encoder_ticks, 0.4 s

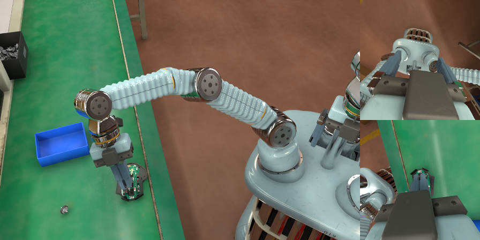R joints 36 30 27 45 -5 99 -56, 551 -432 47, 18 44 -88, 65 -72 -23, 5. L joints -73 18 -26 63 -6 115 45, 313 -3 212, 0 0 -100, 0 -100 0, 94. Torso joints 241. Camera 913 -32 833, -58 -37 -73, -53 85 -1
2458,2391,2351,2557,1995,3174,1414,5,1220,2258,1757,2768,1977,3354,2564,94,241

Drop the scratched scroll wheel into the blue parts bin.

2441,2407,2349,2507,1987,3207,1419,0,1220,2258,1757,2768,1978,3354,2564,94,241
